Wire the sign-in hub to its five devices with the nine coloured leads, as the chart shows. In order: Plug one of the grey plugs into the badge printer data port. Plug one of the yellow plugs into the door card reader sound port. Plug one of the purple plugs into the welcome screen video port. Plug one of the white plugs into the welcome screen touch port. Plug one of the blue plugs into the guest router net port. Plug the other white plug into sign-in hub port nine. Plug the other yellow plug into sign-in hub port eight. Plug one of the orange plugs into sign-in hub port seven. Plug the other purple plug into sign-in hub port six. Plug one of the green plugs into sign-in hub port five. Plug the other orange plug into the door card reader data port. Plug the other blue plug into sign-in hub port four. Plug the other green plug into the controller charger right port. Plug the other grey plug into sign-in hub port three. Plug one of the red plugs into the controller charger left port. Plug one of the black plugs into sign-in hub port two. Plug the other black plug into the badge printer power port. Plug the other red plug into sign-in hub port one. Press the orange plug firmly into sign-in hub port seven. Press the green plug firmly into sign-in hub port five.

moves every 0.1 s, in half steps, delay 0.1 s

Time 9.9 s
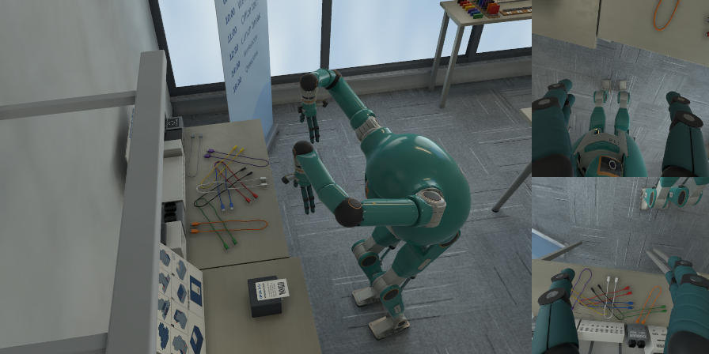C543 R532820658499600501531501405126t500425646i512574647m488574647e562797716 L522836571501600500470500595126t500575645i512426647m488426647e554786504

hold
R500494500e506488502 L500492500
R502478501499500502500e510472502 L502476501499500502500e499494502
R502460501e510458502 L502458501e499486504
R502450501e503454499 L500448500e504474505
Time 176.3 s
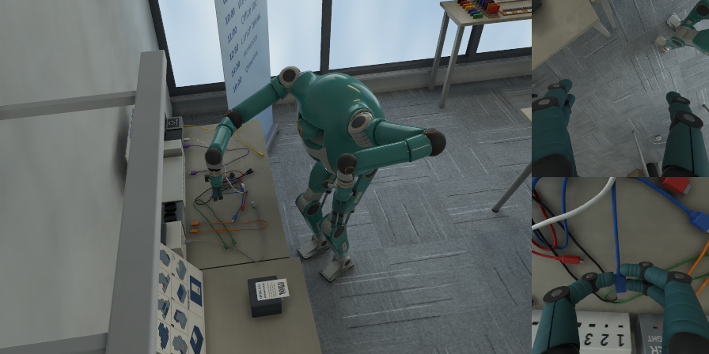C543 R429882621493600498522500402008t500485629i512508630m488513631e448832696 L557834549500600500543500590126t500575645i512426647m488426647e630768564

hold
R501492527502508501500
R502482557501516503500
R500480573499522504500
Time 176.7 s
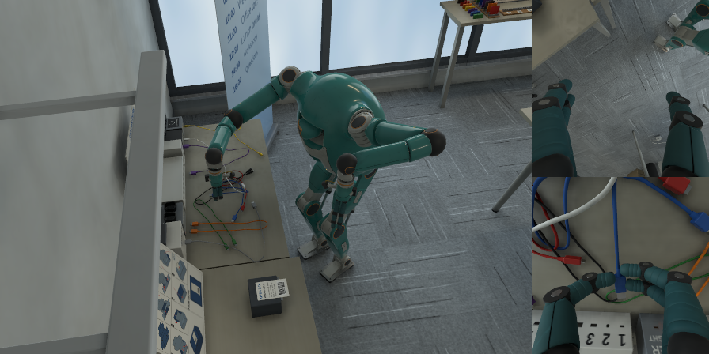C543 R429881623493600499520500402008t500485629i512508630m488513631e448832698 L557834549500600500543500590126t500575645i512426647m488426647e630768564

R500478578499526504500e479492576
R497480578501530506500e474472577
R494482579501534506500e476462576
R491484579502536504500e484472572
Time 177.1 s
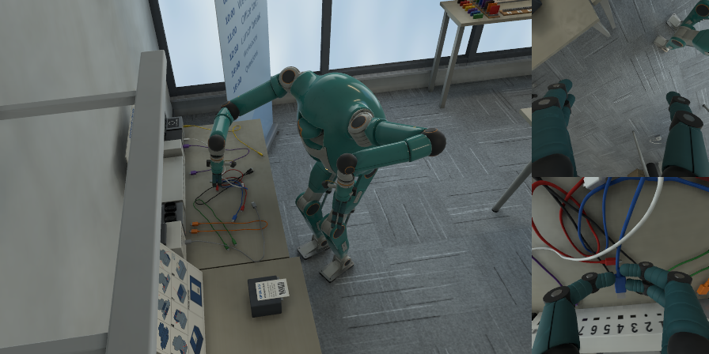C543 R429876640489599500500500400008t500485629i512508630m488513631e443831715 L557834549500600500543500590126t500575645i512426647m488426647e630768564

R486484580502536504500e488472570
R486488580502534504500e493468570
R482486578501532506500e498470567
R482488575502528504500
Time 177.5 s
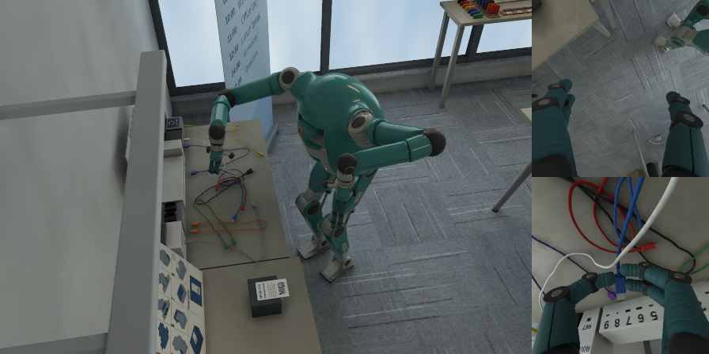C543 R426873658486599504474500404008t500485629i512507630m488513631e441824730 L557834549500600500543500590126t500575645i512426647m488426647e630768565

R483492571503524502500
R484492555503516502500
R488496538502510501500
R494498520
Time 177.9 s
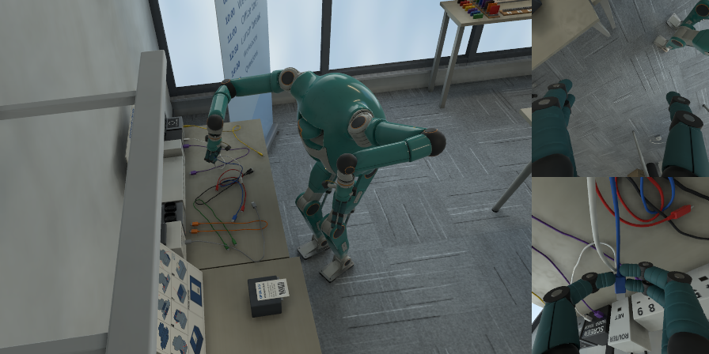C543 R422871673484599508457500410008t500485629i512507630m488513631e442820743 L557834549500600500543500590126t500575645i512426647m488426647e630768565

hold
R500500500
hold
hold
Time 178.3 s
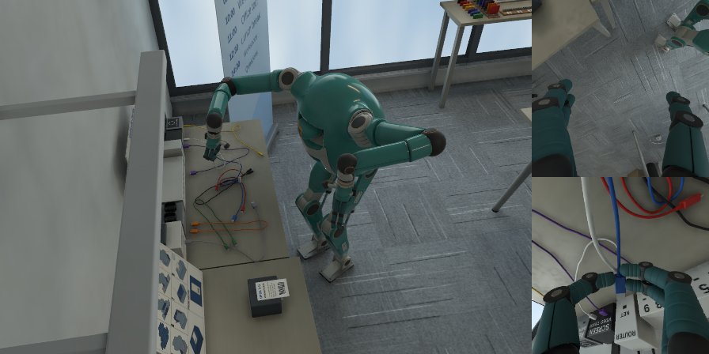C543 R422871675485598508455500411008t500485629i512507630m488513631e442819745 L557834549500600500543500590126t500575645i512426647m488426647e630768565

hold
hold
hold
hold
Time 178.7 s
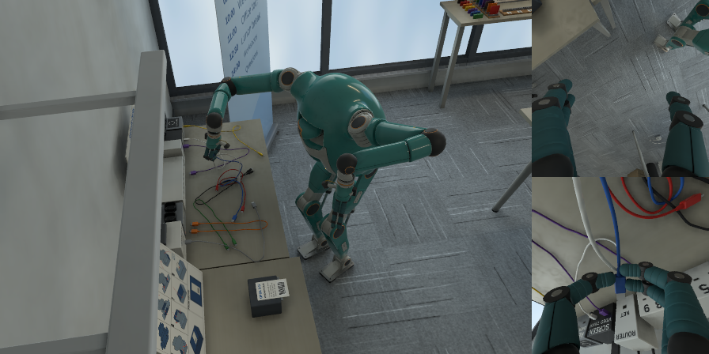C543 R422871675485598508455500411008t500485629i512507630m488513631e442819745 L557834549500600500543500590126t500575645i512426647m488426647e630768564

R491478516498492499500
R480458532497484498500
R470454547497478498500
R466466556495470497500
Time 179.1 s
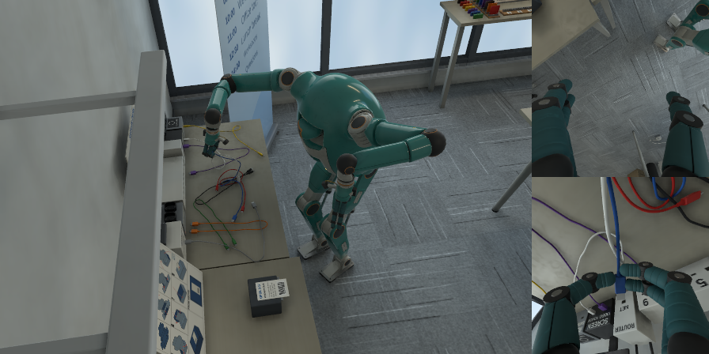C543 R420866679485599506460499408008t500485629i512507630m488513631e443816749 L557834549500600500543500590126t500575645i512426647m488426647e630768564

R461492560493466495500
R458518561495464494500
R457538551496464495500
R457552541496466495500
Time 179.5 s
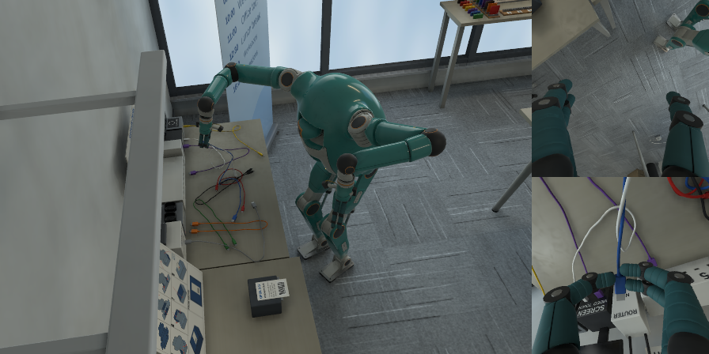C543 R411864691487599499484497401008t500485629i512508630m488513631e448808762 L557834549500600500543500590126t500575645i512426647m488426647e630768565

R461562529496468495500
R463566515496472495500
R459564506497482498500
R458556500498490499500
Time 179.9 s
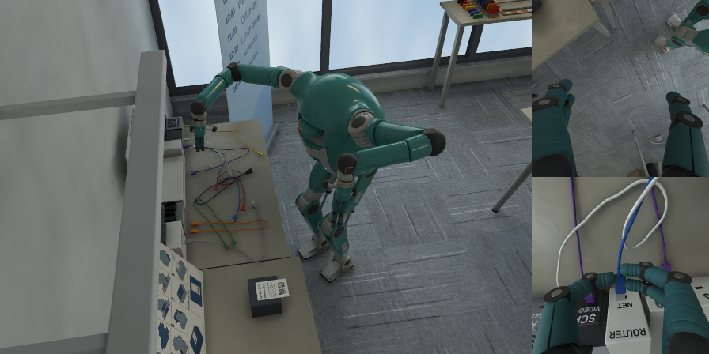C543 R402877698491599493508494400008t500485629i512508630m488513631e449812764 L557834549500600500543500590126t500575645i512426647m488426647e630768565

R461538497
R467520494
R482508497
hold
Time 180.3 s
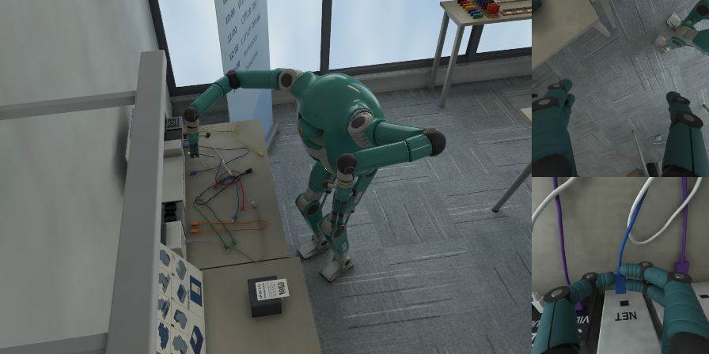C543 R394886697492599492512493401008t500485629i512508630m488513631e448818759 L557834549500600500543500590126t500575645i512426647m488426647e630768565

hold
hold
hold
hold
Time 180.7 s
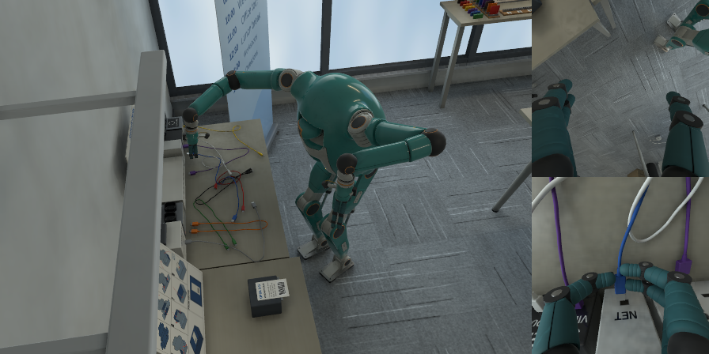C543 R393886697492599492512494401008t500485629i512508630m488513631e447819758 L557834549500600500543500590126t500575645i512426647m488426647e630768564

hold
hold
hold
hold
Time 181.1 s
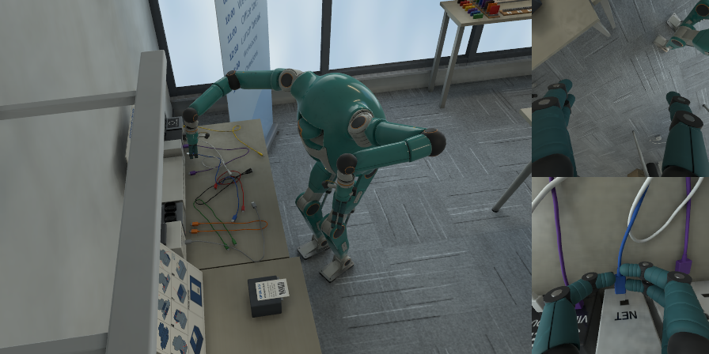C543 R393886697491599492512494401008t500485629i512508630m488513631e447819758 L557834549500600500543500590126t500575645i512426647m488426647e630768564

R498500499499494487500
R497498498497490476500
R498500496497492483500
hold
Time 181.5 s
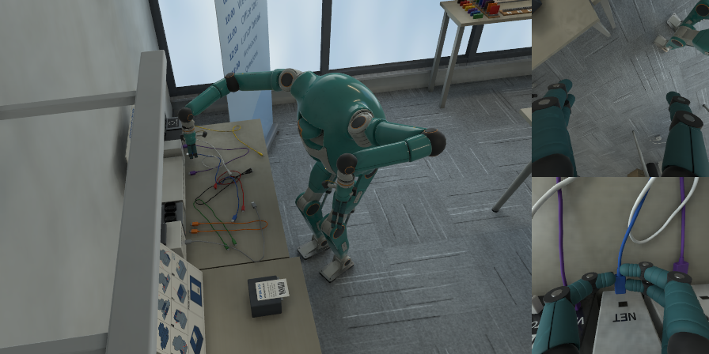C543 R393886697502600491516491402008t500485629i512508630m488513631e446819755 L557834549500600500543500590126t500575645i512426647m488426647e630768564

hold
R500498500
hold
hold
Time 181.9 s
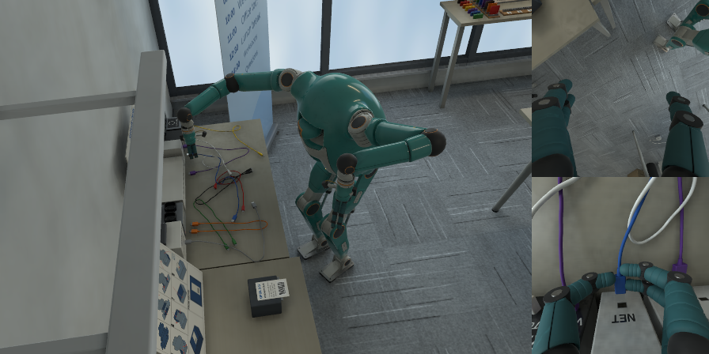C543 R393886697503600491516491402008t500485629i512508630m488513631e446820754 L557834549500600500543500590126t500575645i512426647m488426647e630768564

hold
hold
R491496499t500509495i500493496m500492496
R485496497t500511494i500491495m500490495
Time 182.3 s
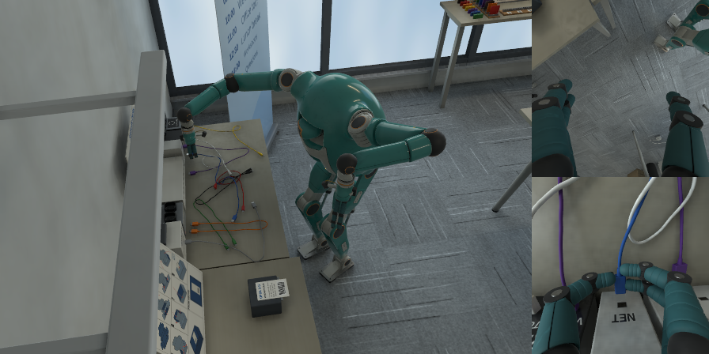C543 R393886697503600491516491402007t500485629i512508630m488513631e446820754 L557834549500600500543500590126t500575645i512426647m488426647e630768564

R486500495
R491504499t500512493i500490495
R493504500m500490495
R494504498
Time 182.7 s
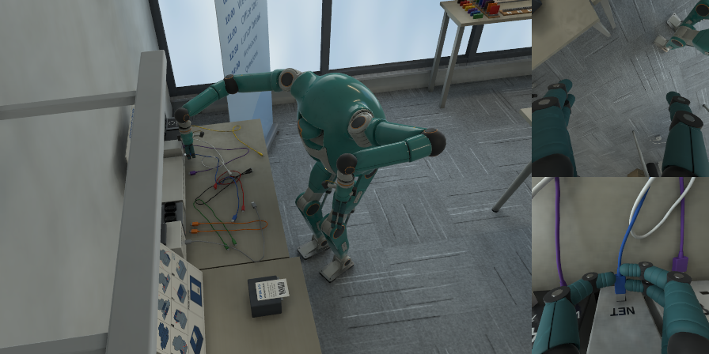C543 R390886697503600491516491402007t500486629i512507630m488512631e445820752 L557834549500600500543500590126t500575645i512426647m488426647e630768564

R494500498
R493496500
R493496500
R491494499
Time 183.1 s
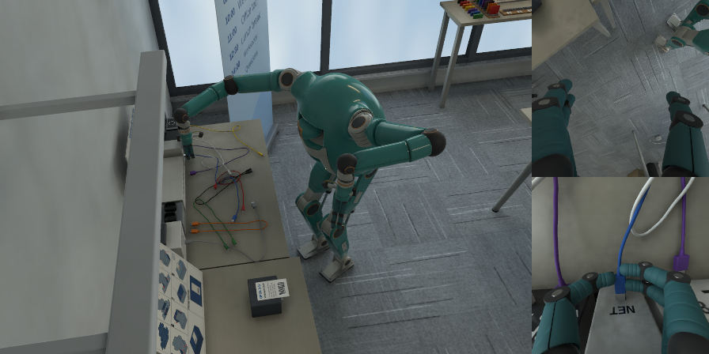C543 R389886696503600491516491402007t500486629i512507631m488512631e445821751 L557834549500600500543500590126t500575645i512426647m488426647e630768564

R488496499
R484496499499502504500
R482496497498502506500
R480496498497500508500
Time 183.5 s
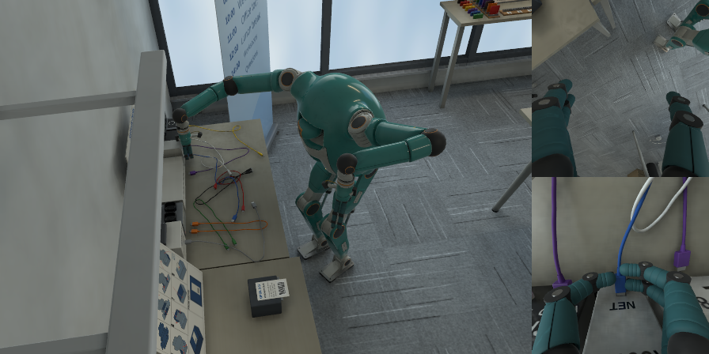C543 R388886696502600491516491402007t500486629i512507631m488513631e444821749 L557834549500600500543500590126t500575645i512426647m488426647e630768564

R478496497497500508500
R478498497498500506500
hold
hold
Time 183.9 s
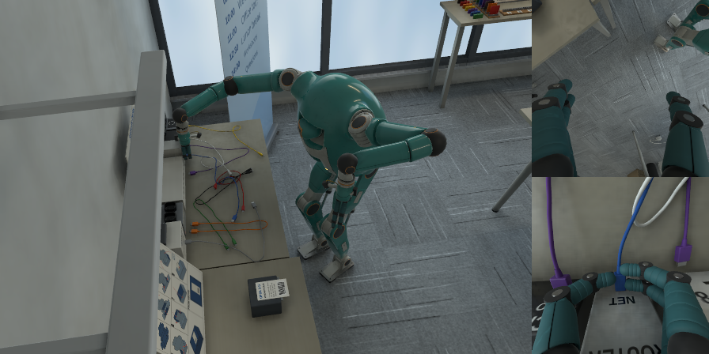C543 R386886696499600490517491402007t500486629i512508631m488512631e444821749 L557833549500600500543501590126t500575645i512426647m488426647e630768564

hold
hold
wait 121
R493498500
R499496502t500508495i500495496m500493496
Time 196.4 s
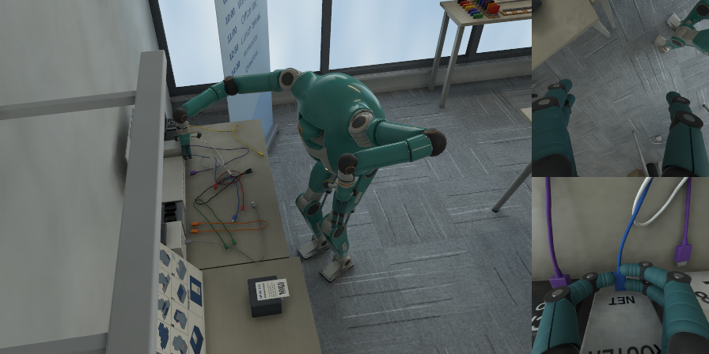C543 R386886696498600490517491402007t500486630i512508631m488512631e444821749 L557834549500600500543500590126t500575645i512426647m488426647e630768564

R499498502t500501499i500504499m500501498
R499498502t500495500i500510500m500505499
Rt500494500i500511500m500506499
R500498500t500494501i500510501m500505500
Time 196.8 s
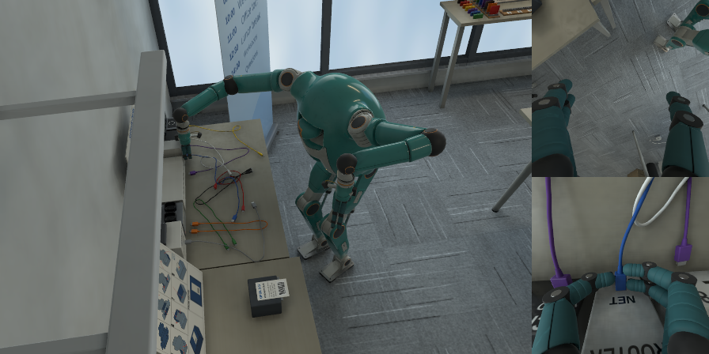C543 R386885696498599490517490402014t500483629i512513630m488516630e444820751 L557834549500600500543500590126t500575645i512426647m488426647e630768565

R504492501t500498500i500504500m500502500
R509482501t500498500i500503500m500503500
R519462494502500501500t500496500i500504500m500505500
R529446476503498502500
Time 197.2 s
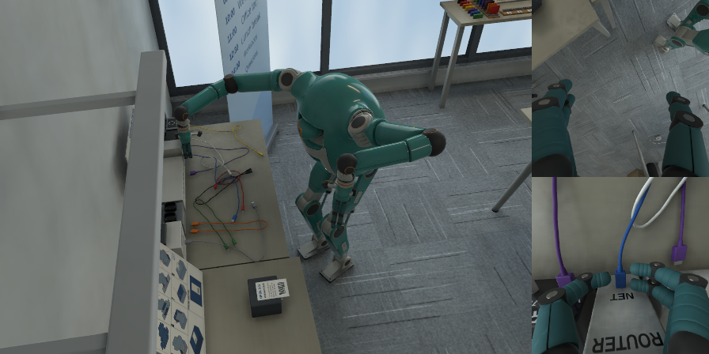C543 R387883696498599490517491402024t500479630i512520630m488520630e445819752 L557834549500600500543500590126t500575645i512426647m488426647e630768564

R527446443505496503500t500497500e488478479
R522462416508494503500m500501500e478490444
R518502410509494504500
R516538424509494504500
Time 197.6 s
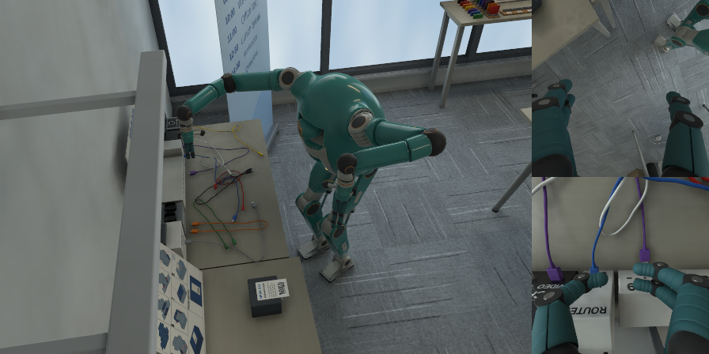C543 R393873682495600494520495402031t500476629i512523631m488524631e442816747 L557834549500600500543500590126t500575645i512426647m488426647e630768564

R515546447506496502500
R512534469503498502500
R505518486
hold
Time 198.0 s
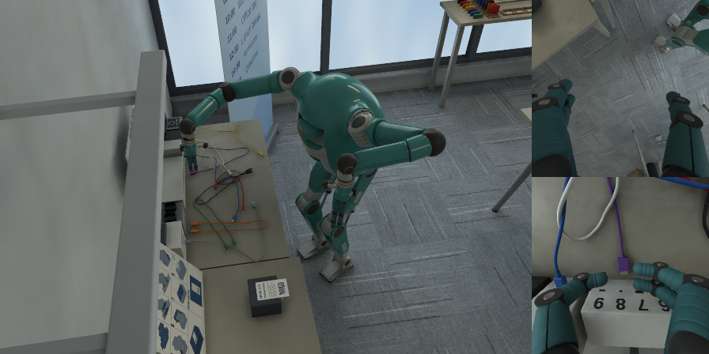C543 R396881672493600499523500403031t500475630i512524631m488524631e441821736 L557834549500600500543500590126t500575645i512426647m488426647e630768564

hold
hold
hold
hold
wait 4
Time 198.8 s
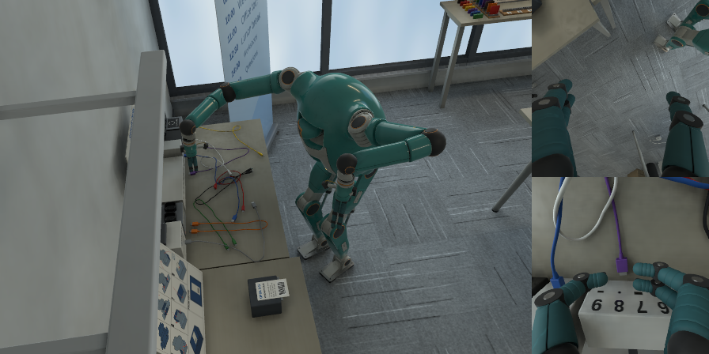C543 R395882672493600498523500403031t500475630i512524631m488524631e441821736 L557834549500600500543500590126t500575645i512426647m488426647e630768564

R502530501500494500500
R502558501500490500500
R502562501
R500542500
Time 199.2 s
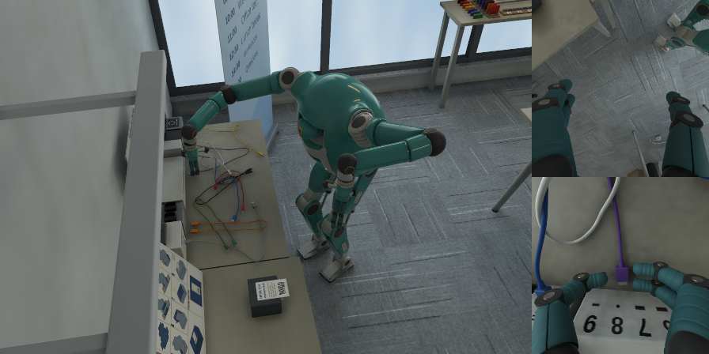C543 R396890672494600498527500404031t500475630i512524631m488524631e442824736 L557834549500600500543500590126t500575645i512426647m488426647e630768564

R502524501
hold
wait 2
R502502501i500501502
R502500501
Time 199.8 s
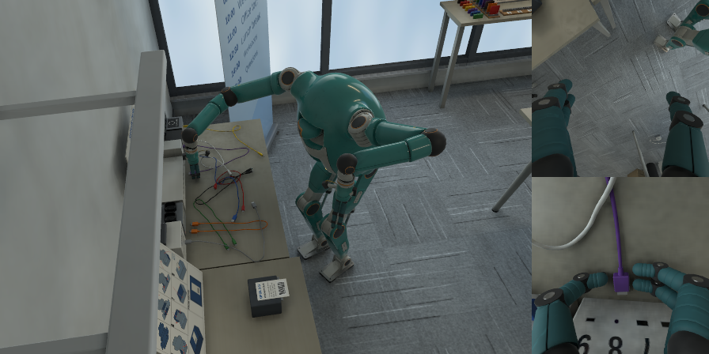C543 R396893672493600498527500404031t500475629i512523630m488523630e442827735 L557834549500600500543500590126t500575645i512426647m488426647e630768564

hold
R502502501
Rt500505500i500497501m500496500
Ri500496501m500495500
Ri500496501m500495500
Rt500503500i500495500m500495500
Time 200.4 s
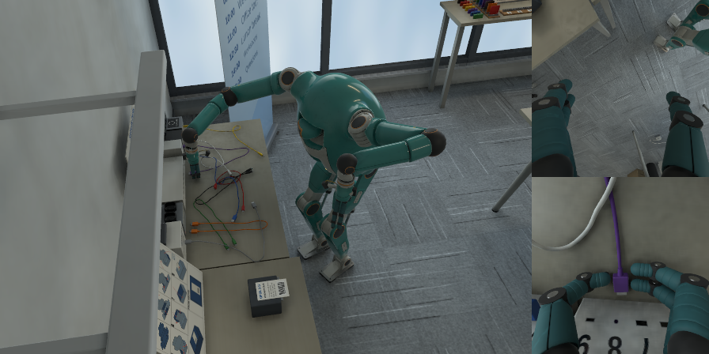C543 R396893672493600498527500404023t500479629i512520630m488520630e442827735 L557834549500600500543500590126t500575645i512426647m488426647e630768564

Ri500495500m500495500
Rt500503500i500496501m500495500
Rt500501500i500496501m500499500
Rt500498500i500496501m500501500
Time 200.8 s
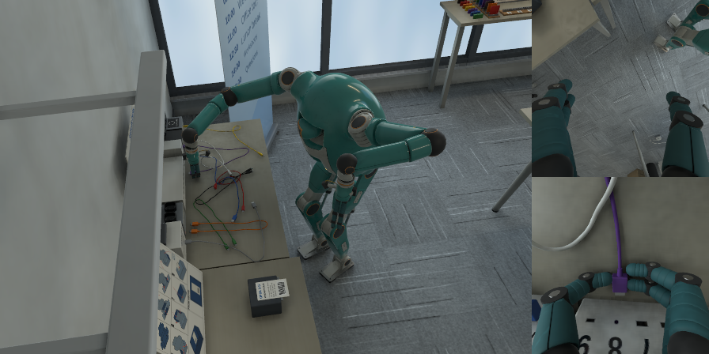C543 R396893672493600498527500404016t500482630i512515630m488516631e442827735 L557834549500600500543500590126t500575645i512426647m488426647e630768564

Ri500496501
Ri500495501
Ri500495501
Ri500495501
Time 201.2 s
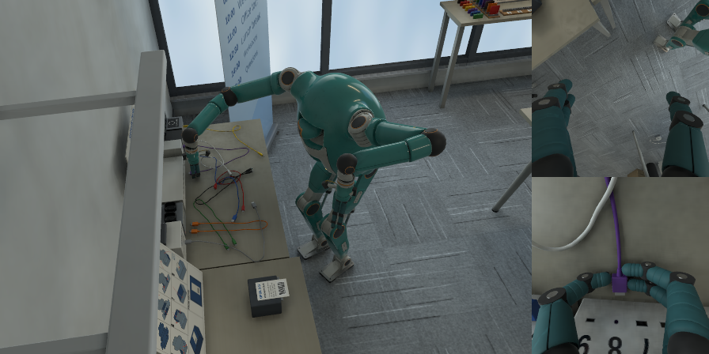C543 R396893672493600498527500404016t500480630i512509630m488517631e442827735 L557834549500600500543500590126t500575645i512426647m488426647e630768564

Rt500502500i500498500
Rt500505498i500500499m500497499
Rt500508497i500498498m500495498
Rt500509496i500495497m500493497
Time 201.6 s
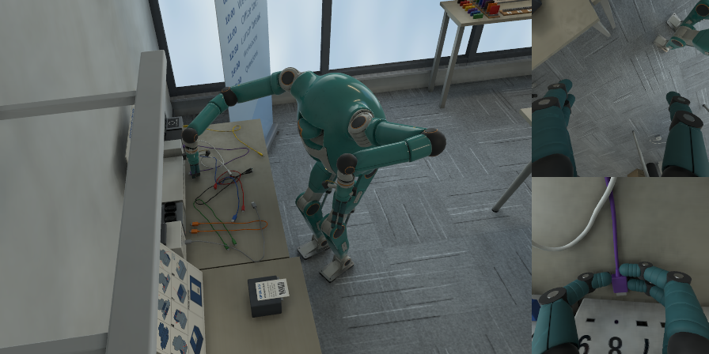C543 R396893672493600498527500404013t500481629i512507630m488516631e442827735 L557834549500600500543500590126t500575645i512426647m488426647e630768564

hold
hold
R500500500
R500490500
R501476498
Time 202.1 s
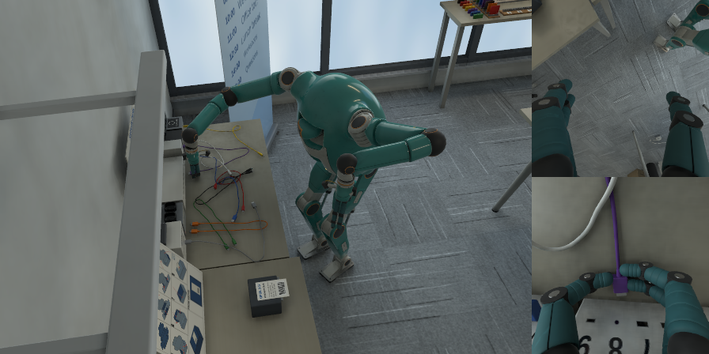C543 R396893672493600498527500404012t500483629i512507630m488515630e442827735 L557834549500600500543500590126t500575645i512426647m488426647e630768564

R504464491
R509464480
R512476476
R512490476
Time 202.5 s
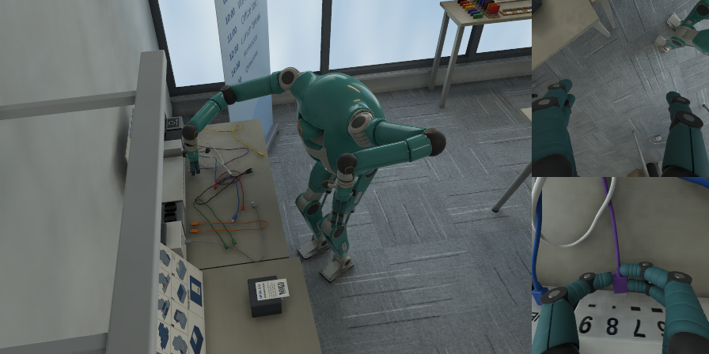C543 R397887670493600498527500404012t500483629i512507630m488515630e441824735 L557833549500600500543500590126t500575645i512426647m488426647e630768564

R507498486
hold
hold
hold
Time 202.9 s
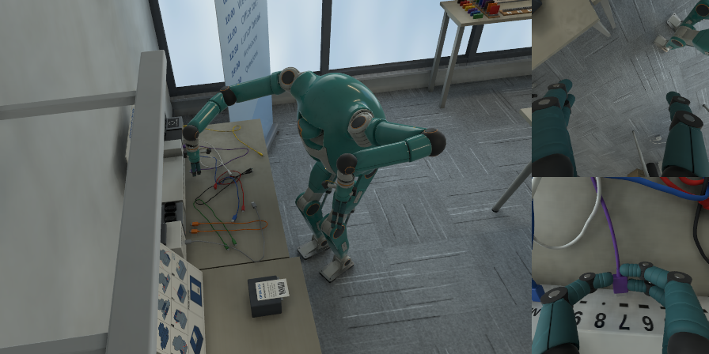C543 R399886667493600498527500404012t500483629i512507630m488515630e441824733 L557834549500600500543500590126t500575645i512426647m488426647e630768564

hold
R508502479500494500500
R514504456500490500500
R518504442500486500500
R519506438500482500500
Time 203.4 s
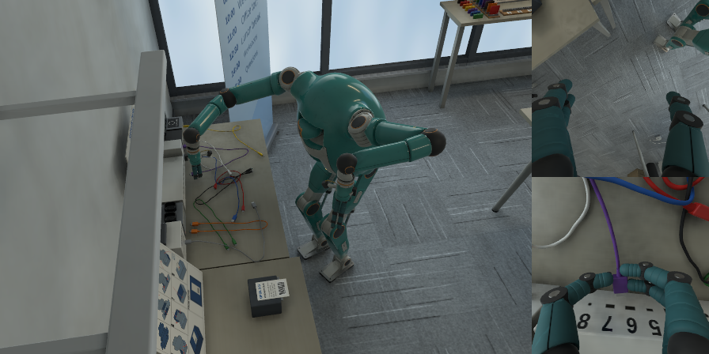C543 R401886661493600498532500405012t500483629i512507630m488515630e441825729 L557834549500600500543500590126t500575645i512426647m488426647e630768564

R518514442500482500500
R516524453500486500500
R511530471498492499500
R504530488
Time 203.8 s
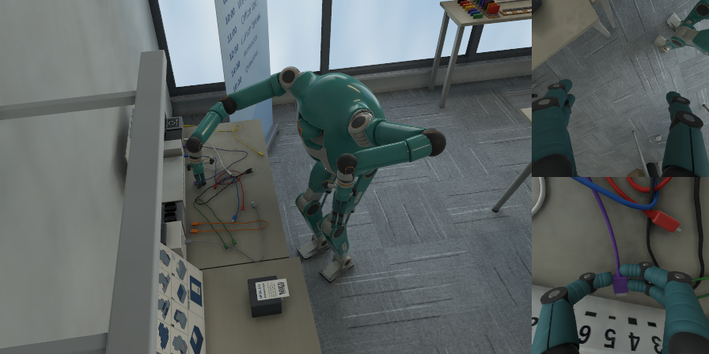C543 R404890649494600497543500410012t500483629i512507630m488515630e441827719 L557834549500600500543500590126t500575645i512426647m488426647e630768564

R501520498
R500506500
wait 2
Rt500506497i500496498m500495498
Rt500501499i500504500m500500499
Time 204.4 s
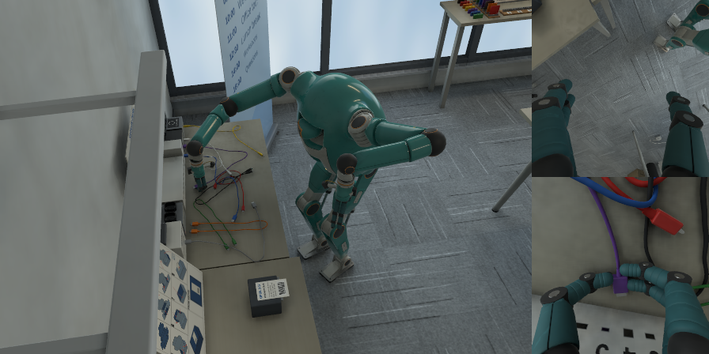C543 R405893648494600497543499410012t500483629i512507630m488515630e442829717 L557834549500600500543500590126t500575645i512426647m488426647e630768564

Rt500494502i500513501m500506500
Rt500493500i500513500m500508500
Rt500493500i500512500m500507500
Ri500507500m500504500
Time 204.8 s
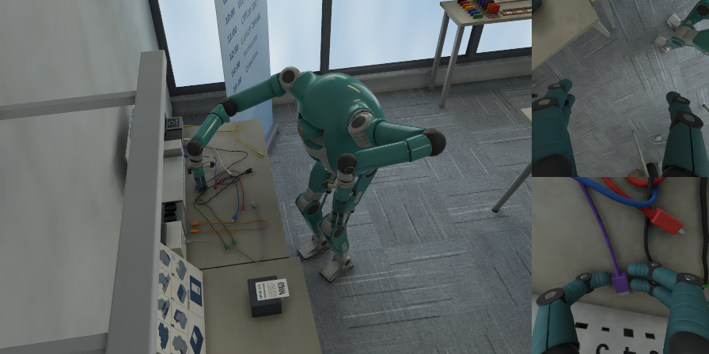C543 R405893648494600497543499410026t500477630i512519630m488521631e442829717 L557834549500600500543500590126t500575645i512426647m488426647e630768564

Rt500499500m500501500
hold
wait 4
R500496500i500501501
R500486500
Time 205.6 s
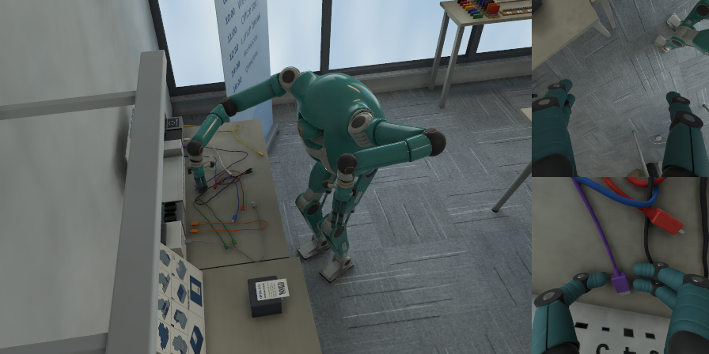C543 R405893648494600497543499410031t500475629i512523630m488524631e442829717 L557834549500600500543500590126t500575645i512426647m488426647e630768564

R502468501500498500500t500502500i500499500
R507450505500496500500t500504499i500497499m500497499e489472512
R513444509500486500500t500501500i500499500m500499500
R520446514500468500500t500502499i500497499m500497499
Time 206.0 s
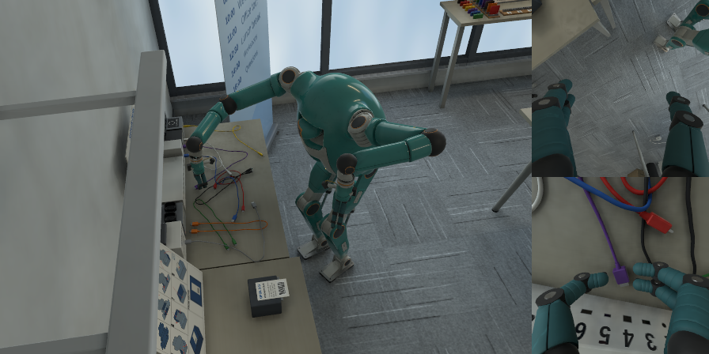C543 R405886649494600496544499410029t500477629i512523631m488523630e441826719 L557834549500600500543500590126t500575645i512426647m488426647e630768564

R531452519501450498500t500501500i500498500m500498500
R539454525499434497500
R544464528499424497500
R546478532499422497500t500501500i500498500m500498500
